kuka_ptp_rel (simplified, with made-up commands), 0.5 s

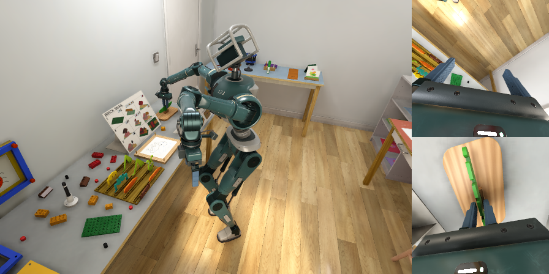R joints 97 84 -124 71 -80 65 -68, 359 -628 67, 0 0 -100, 79 -61 0, 16. L joints 112 1 85 80 68 98 97, 390 546 364, 0 0 -100, 0 100 0, 110. Torso joints 397. Base. Camera 522 1171 932, -23 -80 -55, -96 26 3

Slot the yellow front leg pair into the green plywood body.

R: PTP_REL {A1 4.37, A2 2.55, A3 3.91, A4 4.77, A5 -4.72, A6 7.15, A7 3.68}
R: GRIP(24.1)
